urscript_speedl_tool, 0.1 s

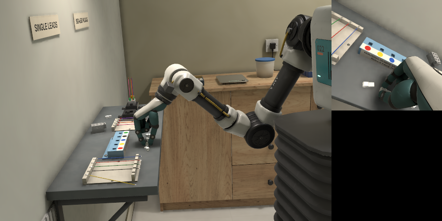R -86 402 1061, -1 98 -17, -100 0 9, 0, tips 15 37 125, 16 57 126, 6 44 68, -10 41 60, -21 40 54. Base. Camera 1267, -2 28 96, 100 7 0

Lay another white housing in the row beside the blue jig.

speedl(in_tool([0.000, 0.000, 0.000, 0.00, 0.00, 0.00]), a=5)
rq_move(254)
set_thumb([-0.004, -0.021, 0.007])
set_index([-0.004, 0.026, 0.013])
set_middle([0.000, 0.000, 0.000])
set_ring([0.000, 0.000, 0.000])
set_little([0.000, 0.000, 0.000])
set_base([0.000, 0.000, 0.00])
